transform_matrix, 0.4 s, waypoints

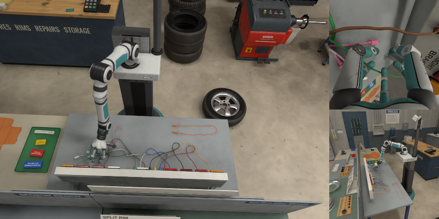R 677 -187 931, 73 -22 -64, 32 -72 61, 49, tips 0 -33 147, 31 -10 146, 19 26 146, -19 27 146, -31 -10 146. Base. Camera 1194 247 2393, -55 1 -84, -4 100 4
matrix: 0.598 0.325 0.732 0.677 0.659 -0.719 -0.220 -0.187 0.455 0.614 -0.645 0.931; gripper: 0.049; thumb: 0.000 -0.033 0.147; index: 0.031 -0.010 0.146; middle: 0.019 0.026 0.146; ring: -0.019 0.027 0.146; little: -0.031 -0.010 0.146
base: 0.000 0.000 0.000

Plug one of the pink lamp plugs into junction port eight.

matrix: 0.582 0.345 0.737 0.704 0.675 -0.710 -0.201 -0.178 0.453 0.615 -0.645 0.901; gripper: 0.050; thumb: 0.000 -0.032 0.147; index: 0.031 -0.010 0.147; little: -0.032 -0.010 0.146
